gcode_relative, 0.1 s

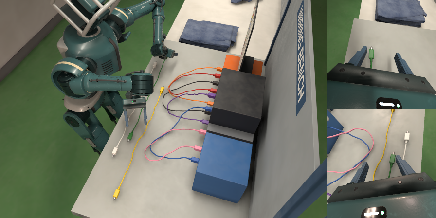R 296 -159 71, 33 -70 -63, -92 -40 -5, 77. L 291 422 66, 13 78 -61, 99 -16 0, 78. Base. Camera 643 -926 1166, -17 62 -76, 95 30 3

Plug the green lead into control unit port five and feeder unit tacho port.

T1 G91 G1 X-4.8 Y-6.7 Z-3.1 A-0.5 B0.4 C-2.3 S77.4
T2 G91 G1 X-5.5 Y1.2 Z-0.8 A0.2 B0.0 C1.4 S78.3
